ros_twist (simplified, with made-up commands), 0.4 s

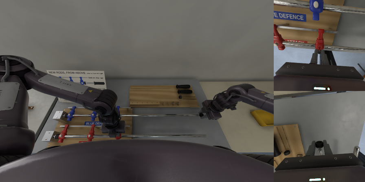R 348 -449 81, 0 0 -100, -100 -1 0, 26. L 218 113 129, -19 0 -98, 1 -100 0, 10. Base. Head 0 56. Camera 126 -2 709, 56 0 -83, 0 -100 0

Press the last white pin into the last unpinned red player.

right_twist: {linear: {x: 0.000, y: 0.000, z: 0.000}, angular: {x: 0.00, y: 0.00, z: 0.00}}
right_gripper: {position: 0.017}
left_twist: {linear: {x: 0.000, y: -0.001, z: -0.014}, angular: {x: 0.00, y: 0.00, z: 0.00}}
left_gripper: {position: 0.000}
cmd_vel: {linear: {x: 0.000, y: 0.000}, angular: {z: 0.000}}
head: {pan: 0.00, tilt: 0.00}
